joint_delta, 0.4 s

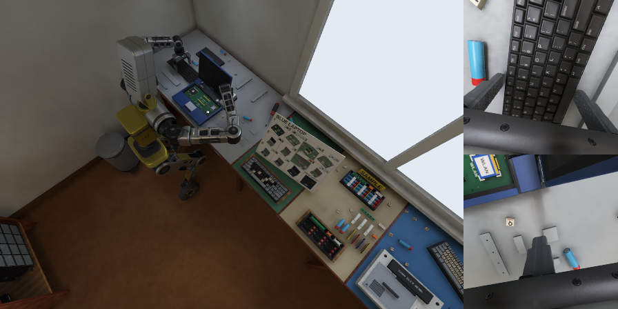R joints 87 43 -86 105 82 -89 -29, 463 -170 80, 13 0 -99, 99 1 13, 0. L joints 103 59 -118 82 100 -77 -70, 477 391 33, -4 0 -100, -100 -1 4, 110. Torso joints 292. Base. Camera -80 -847 1268, 26 32 -91, 75 -66 -2

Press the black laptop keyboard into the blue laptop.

L495515502521485518510500 B500500500
